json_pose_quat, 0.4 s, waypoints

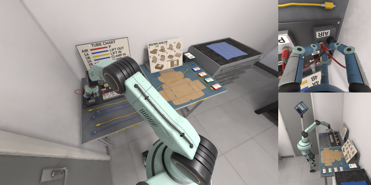R 593 405 83, 20 39 -90, 45 78 44, 29, tips 0 -21 147, 20 12 147, -20 12 147. Base. Head -20 53. Camera 38 184 709, 56 -21 -80, -34 -94 0
{"arm": {"position": [0.593, 0.405, 0.083], "rotation": [0.049, 0.249, 0.942, 0.219], "gripper": 0.029, "thumb": [0.000, -0.021, 0.147], "index": [0.020, 0.012, 0.147], "middle": [-0.020, 0.012, 0.147]}, "base": [0.000, 0.000, 0.000], "head": [-0.350, 0.926]}

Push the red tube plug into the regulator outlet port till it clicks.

{"arm": {"position": [0.595, 0.406, 0.084], "rotation": [0.025, 0.254, 0.962, 0.099], "gripper": 0.027, "thumb": [0.000, -0.022, 0.147], "index": [0.019, 0.011, 0.147], "middle": [-0.019, 0.011, 0.146]}}
